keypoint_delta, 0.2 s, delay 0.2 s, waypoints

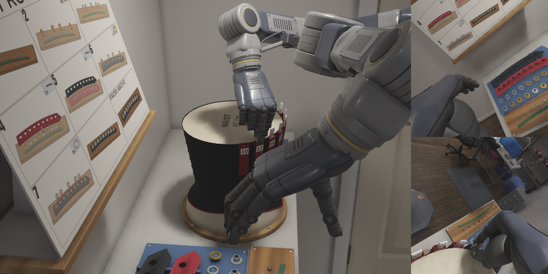R 94 465 889, -4 100 5, 27 6 -96, 0, tips 15 34 124, 17 52 126, 6 45 63, -11 43 56, -22 42 51. L 79 366 460, 0 100 0, 99 0 -14, 96, tips 15 12 123, 21 -106 124, 4 -106 125, -13 -107 122, -28 -104 102. Base. Camera 728, -2 46 89, 100 5 0

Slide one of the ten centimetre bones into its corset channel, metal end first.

R500499500498500508502502492t500497500i498511500m500500507r500498505l500498505 L500500501 B501500500
